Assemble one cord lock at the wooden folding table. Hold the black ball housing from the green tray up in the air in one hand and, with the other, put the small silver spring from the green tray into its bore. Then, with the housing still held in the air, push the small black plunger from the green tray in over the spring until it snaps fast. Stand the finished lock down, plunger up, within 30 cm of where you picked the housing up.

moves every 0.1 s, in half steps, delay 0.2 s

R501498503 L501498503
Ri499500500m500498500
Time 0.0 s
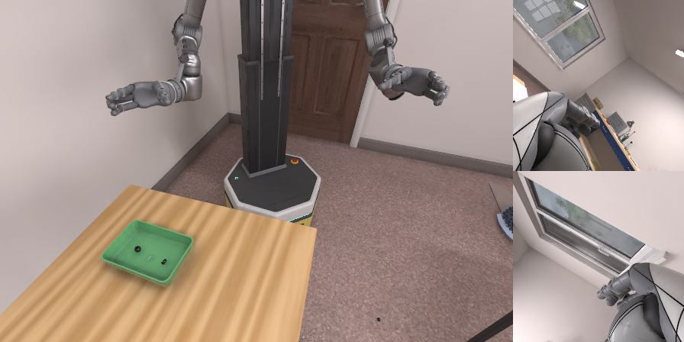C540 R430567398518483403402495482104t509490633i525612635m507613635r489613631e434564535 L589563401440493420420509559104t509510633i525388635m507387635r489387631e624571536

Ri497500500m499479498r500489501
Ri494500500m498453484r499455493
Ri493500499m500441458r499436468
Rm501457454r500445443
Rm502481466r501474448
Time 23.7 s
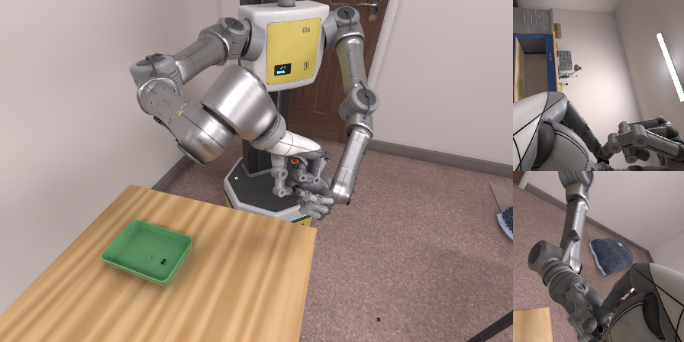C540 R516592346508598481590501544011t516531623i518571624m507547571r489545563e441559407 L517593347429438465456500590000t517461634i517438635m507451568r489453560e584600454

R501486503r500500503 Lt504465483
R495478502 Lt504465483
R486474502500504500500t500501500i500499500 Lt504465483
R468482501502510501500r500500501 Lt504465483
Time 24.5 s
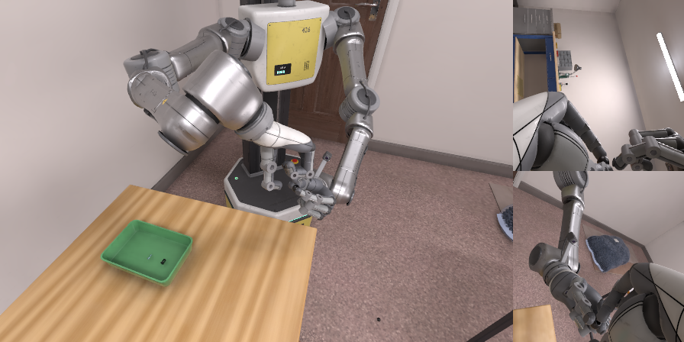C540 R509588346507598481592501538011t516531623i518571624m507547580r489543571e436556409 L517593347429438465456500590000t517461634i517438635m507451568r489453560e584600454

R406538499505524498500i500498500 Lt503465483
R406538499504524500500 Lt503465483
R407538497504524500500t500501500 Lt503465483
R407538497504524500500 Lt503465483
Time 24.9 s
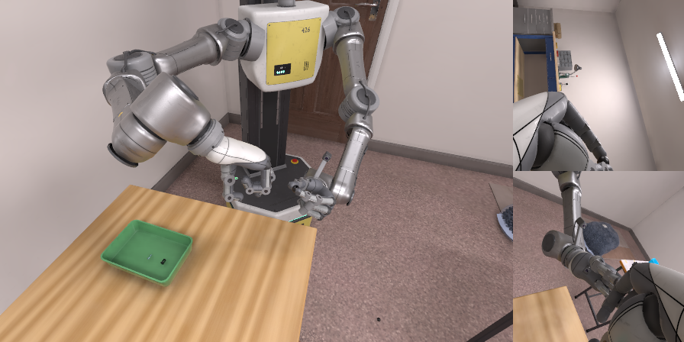C540 R490596344505599484598499522010t517532623i518570624m507547580r489543572e423559416 L517593347429439465456500590000t517461634i517438635m507451568r489453560e584600454

R407538497504524500500t500502499 Lt503465483
R406538499504524500500i500499500 Lt503465483i507534482
R406538499505524498500 Lt503465483
R407538497505524498500t500501500 Lt503465483
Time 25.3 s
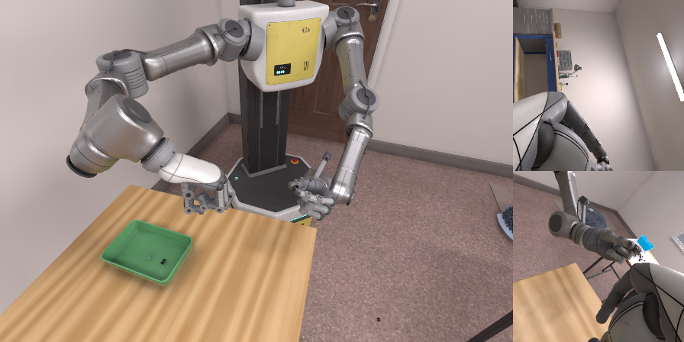C540 R470605343503599487600498504009t517533623i518569624m507547580r489543572e413560424 L517593347429439465456500590000t517461634i517438635m507451568r489453560e584600454

R407538497504524500500i500498500 Lt503465483i507534481
R407538497504524502500t500502500i501497499r500500499 Lt503465483
R409538498504524500500t500501500i500498499r500501500 Lt503465483
R418540498504522500500i500499500 Lt503465483
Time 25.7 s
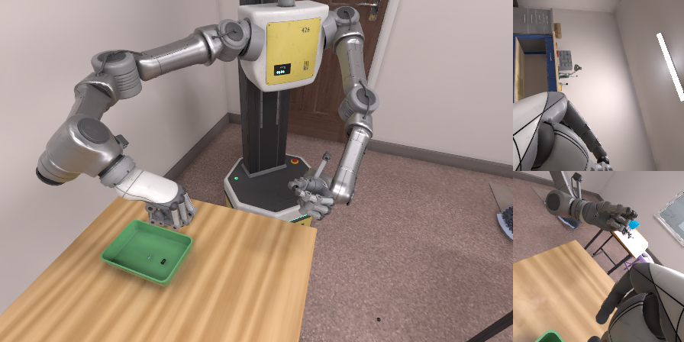C540 R449614342502600491599497486007t517534622i518568624m507547580r489543572e406562430 L517593347429439465456500590000t517460634i517438635m507451568r489453560e584600454

R433542499504518502500 Lt503465483
R454546501502512501500 Lt503465483
R474550502502508501500r500499500 Lt503465483
R490546502 Lt503465483
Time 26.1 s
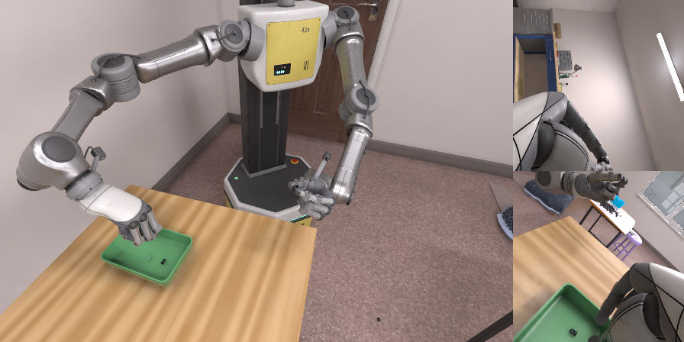C540 R431623341501600494595497470005t517535622i518566624m507547580r489544571e404566433 L517593347429439465456500590000t517460634i517438635m507451568r489453560e584600454

R499538502 Lt503465483
R501526503 Lt503465483
R501514503 Lt503466483
R503504504 Lt503466483
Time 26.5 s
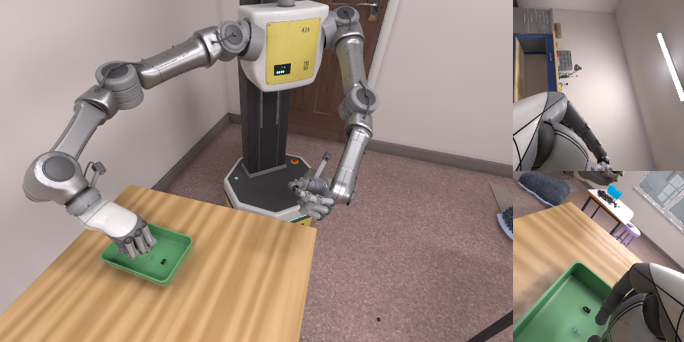C540 R428633341501600495594497467005t517535622i518566624m507547580r489543571e405571433 L517593347429439465456500590000t517460634i517438635m507451568r489453560e584600454

Lt503465483
Lt503465483
Lt503465483
R501498503 Lt503466483
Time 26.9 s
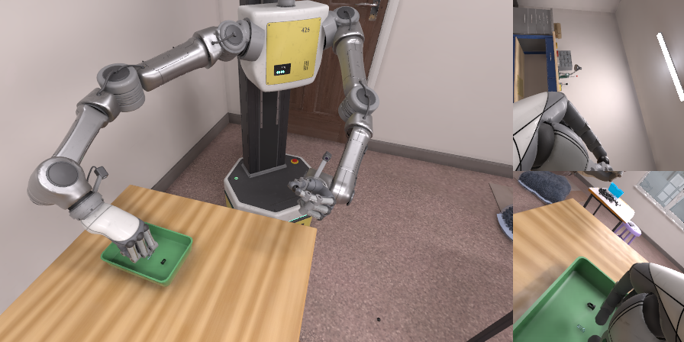C540 R428635341501600495594498467005t517535622i518566624m507547580r489543571e405573433 L517593347429438465456500590000t517460634i517438635m507451568r489453560e584600454

R504504505 Lt503466483
R511510506498502499500 Lt503466483
R514518507 Lt503466483
R514524507500502500500 Lt503466483
R513522505500502500500 Lt503466483
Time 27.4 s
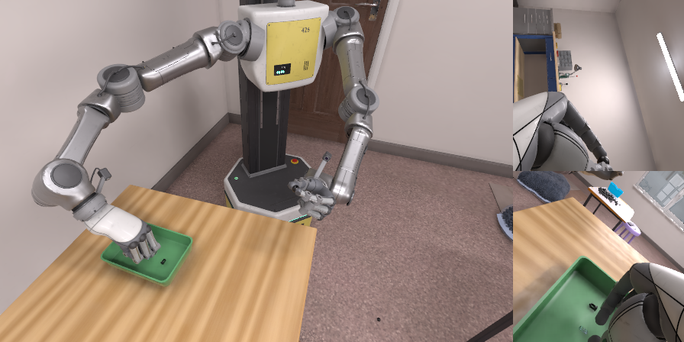C540 R429637341501600494594497466005t517535622i518566624m507547580r489543571e405573433 L517593347429438465456500590000t517461634i517438635m507451568r489453560e584600454

R507516504 Lt503466483
R503510504 Lt503466483
R500504504 Lt502466483
R501500503 Lt502466483
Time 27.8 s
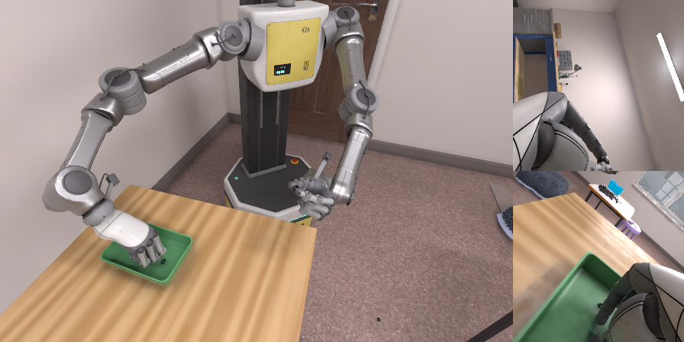C540 R431642342501600494594497465005t517535622i518566624m507547580r489543571e405575433 L517593347429438465456500590000t517460634i517438635m507451568r489453560e584600454

R501500503 Lt502466483
Lt502466483
Lt502466483
Rt500501500i500498500 Lt502466483
Rt501504500i501495500 Lt502466483
Lt502466483
Rt501504500i501496500 Lt502466483
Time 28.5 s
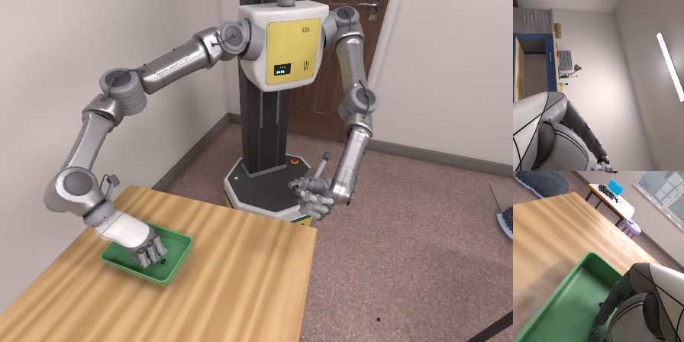C540 R431643342501600494594497465005t517535622i518566624m507547580r489543571e405576433 L517593347429438465456500590000t517460634i517438635m507451568r489453560e583600454

Rt501504500i500496500 Lt502466483
Rt501504501i500496501 Lt502466483
Rt501504501i500496501 Lt502466483
Rt500504500i500496500 Lt502466483
